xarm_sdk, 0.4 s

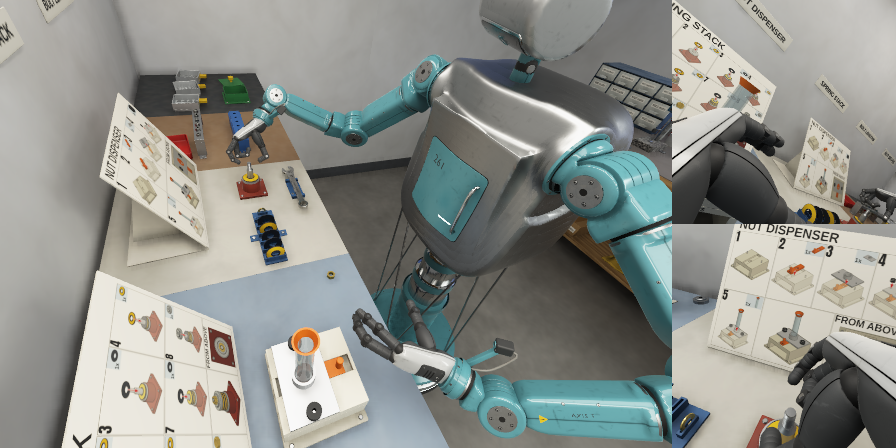R 543 -382 110, 3 55 -83, 100 -2 2, 33, tips 15 14 109, 15 80 110, 6 43 74. L 394 223 155, 3 -100 -6, -98 -2 -21, 96, tips 15 12 123, 21 -106 124, 4 -106 125. Base. Camera 631 441 641, -32 -65 -69, -93 36 10
right.set_servo_cartesian([543.3, -382.3, 110.3, 178.4, -33.4, 89.6])
right.set_gripper_position(289)
right.move_thumb(15.2, 14.3, 108.8)
right.move_index(15.4, 80.2, 109.9)
right.move_middle(6.1, 43.5, 73.8)
left.set_servo_cartesian([393.5, 223.4, 154.9, -105.3, -77.5, -163.1])
left.set_gripper_position(850)
left.move_thumb(15.1, 11.9, 123.1)
left.move_index(21.2, -105.6, 124.3)
left.move_middle(4.1, -106.2, 125.3)
base.move(0.0, 0.0, 0.0)

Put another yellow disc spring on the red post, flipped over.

right.set_servo_cartesian([541.2, -340.3, 109.4, 176.0, -15.5, 88.9])
right.set_gripper_position(286)
right.move_thumb(15.3, 14.5, 108.4)
right.move_index(15.4, 79.8, 109.5)
right.move_middle(6.1, 43.6, 73.7)
left.set_servo_cartesian([393.5, 223.4, 155.0, -105.2, -77.5, -163.1])
